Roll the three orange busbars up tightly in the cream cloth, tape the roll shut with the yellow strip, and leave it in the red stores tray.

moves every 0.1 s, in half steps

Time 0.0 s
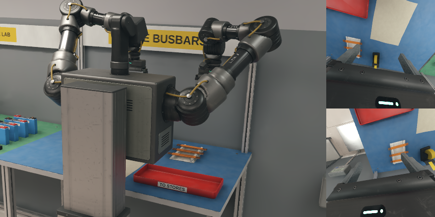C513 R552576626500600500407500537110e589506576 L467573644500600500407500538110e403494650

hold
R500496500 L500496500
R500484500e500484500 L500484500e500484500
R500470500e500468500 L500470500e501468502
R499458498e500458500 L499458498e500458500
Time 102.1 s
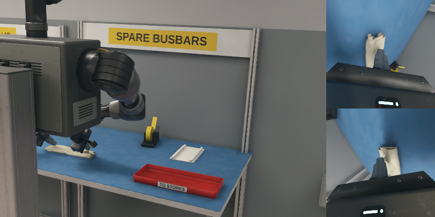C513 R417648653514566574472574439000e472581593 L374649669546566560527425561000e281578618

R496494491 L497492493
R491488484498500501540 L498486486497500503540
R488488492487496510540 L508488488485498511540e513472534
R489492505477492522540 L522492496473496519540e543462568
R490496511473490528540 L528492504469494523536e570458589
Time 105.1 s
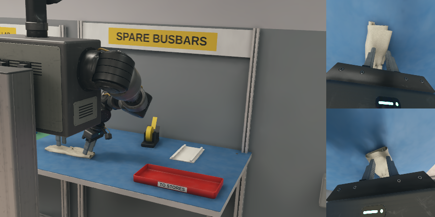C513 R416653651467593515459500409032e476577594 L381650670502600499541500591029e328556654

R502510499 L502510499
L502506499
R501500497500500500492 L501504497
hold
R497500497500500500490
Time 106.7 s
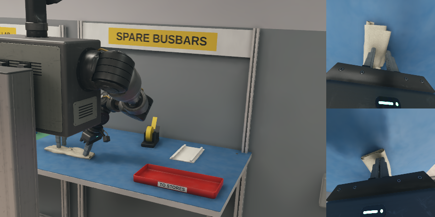C513 R414654648467593515459500409002e477580593 L381652670502600499541500591029e328557654

hold
R499498498
R498496496 L499498498
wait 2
R500500500500500500495
hold
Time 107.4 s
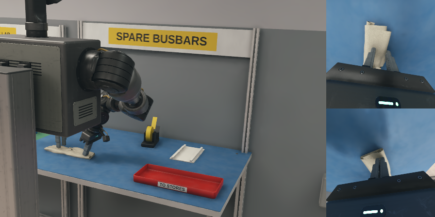C513 R414654648467593515459500409002e477580593 L381652670502600499541500591029e328557653

hold
hold
hold
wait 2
L501502497
L501506497
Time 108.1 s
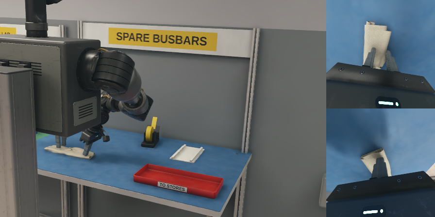C513 R414654648467593515459500409000e477580593 L381652669502600499541500591029e328557653

L502510499
L500510500
L500508500
hold
L500504500
hold
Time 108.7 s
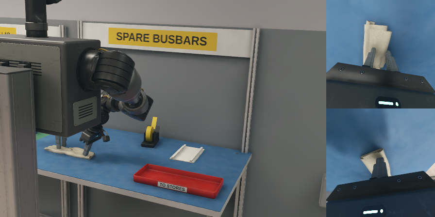C513 R414654647467593515459500409000e477580593 L381653669502600499541500591029e328558653

hold
hold
L499502498
hold
hold
hold
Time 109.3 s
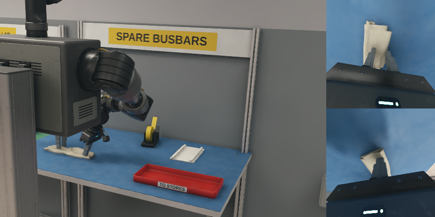C513 R414654647467593515459500409000e477580593 L381653669502600499541500591029e328558653

hold
hold
hold
hold
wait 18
R503488505
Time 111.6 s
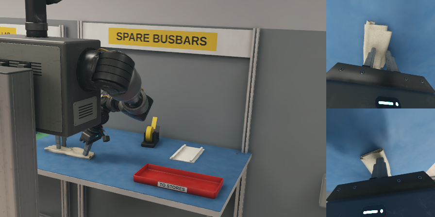C513 R414653648467593515459500409000e477580593 L381653669502600499541500591029e328558653

R504476509
R505472511
R507474510
R503482507
hold
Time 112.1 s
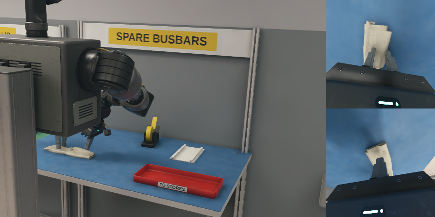C513 R415647650467593515459500409000e478576595 L381653669502600499541500591029e328558653

hold
hold
hold
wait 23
R494500496521500493534 L500490500
R487498491541500483500 L501476502499498498500
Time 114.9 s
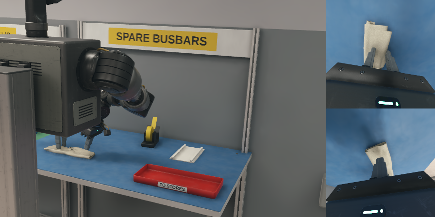C513 R415647650470593520459507409000e479577594 L381653669502600499541500591029e328557653

R484496483548500480500 L502470499498498496500
R481494482548500480500 L507470497497500493523
R480492485548500480500 L525480488493500485500
R480492485548500480500e504510494 L547488483490500478500
R481492487548500480500 L556492478489500476500
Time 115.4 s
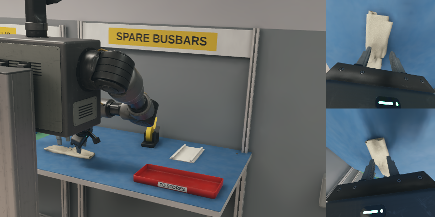C513 R410646646485581556464548420034e483584589 L385647668510599496540500591052e325556653

R483492486544500482500 L556492478489500476500
R492494488526500490500 L535496486493500485500
hold
R500500500502500499500 L502500499
hold
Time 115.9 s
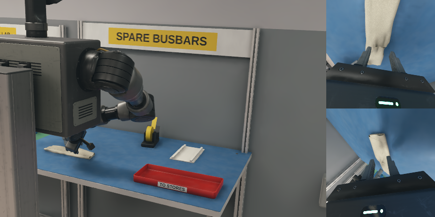C513 R407644643492565575470571436034e481581591 L394646664523597489541500591052e325558653

hold
hold
hold
R500500500504498500500 L502502499500470504504
R500500500508496498500 L504502498498442510500
R497498499510496498500 L503502497496432511500
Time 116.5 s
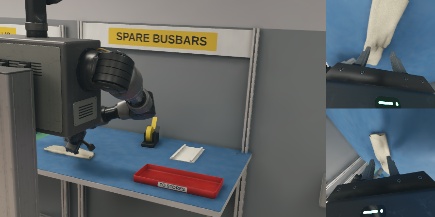C513 R407645644492563577472573437034e481578593 L395646664521597493520502598056e325559652

R497498497509496500500 L504502498494432511500e514504502
R498498496509496500500 L503504497494432511500
R499498498510496498500 L503504497497432512500
R499500498510496498500 L505504496497432512500
R499500498509498500500 L505502496495432513500e533484509
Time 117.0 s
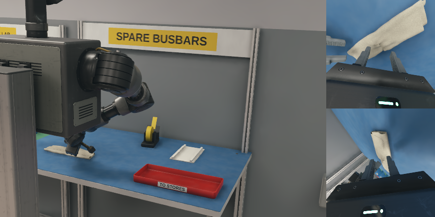C513 R407644643490557582475578443034e477571597 L395647663514599500462505592056e330561653

R497498499509498500500 L503502497495432513500e542468514
R499498498508496498500 L503502497497432512500e541470512
L502502495497430512500e539480508
L502504495496436511500
R500500500 L501520497496460506500
